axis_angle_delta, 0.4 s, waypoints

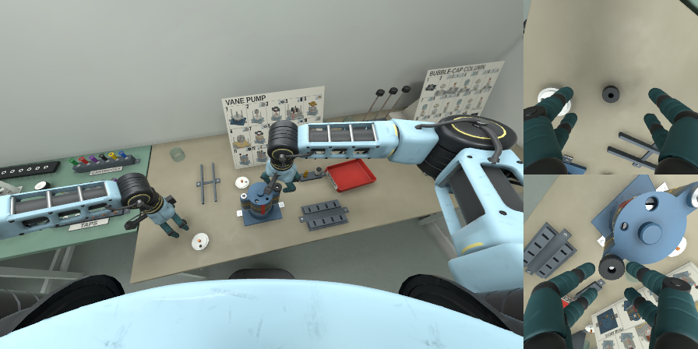R 414 -60 952, 12 -7 -99, 46 89 0, 36, tips 18 -26 131, 19 26 131, -19 25 131, -19 -25 131. L 321 308 849, 0 0 -100, 75 66 0, 89, tips 18 53 131, 19 -52 131, -19 -52 131, -19 52 132. Base. Head 0 57. Camera 123 1 1448, 54 0 -84, 0 -100 0

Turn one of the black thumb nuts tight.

right position: 0.0 0.0 0.0; rotation: 0.00 0.04 -1.00 1.4; gripper: 2.7; thumb: 0.1 0.3 0.0; index: 0.0 -0.3 0.0; middle: 0.0 -0.4 0.0; ring: 0.0 0.4 0.0
left position: 0.0 -0.1 0.0; rotation: 0.49 0.34 0.80 0.6; index: 0.0 0.0 0.0; middle: 0.0 0.0 0.0; ring: 0.0 0.0 0.0
base: 0.0 0.1 0.0
head: -0.1 0.0
